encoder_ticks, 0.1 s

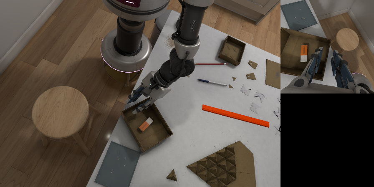R joints -38 70 90 -70 31 -41, 519 229 799, 40 -29 -87, -59 -81 0, 36. Torso joints 145. Camera 790 243 1521, -40 -2 -92, -38 91 15
1613,2842,3073,1252,2395,1583,36,145

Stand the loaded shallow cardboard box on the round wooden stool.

1613,2857,3064,1241,2393,1595,36,145
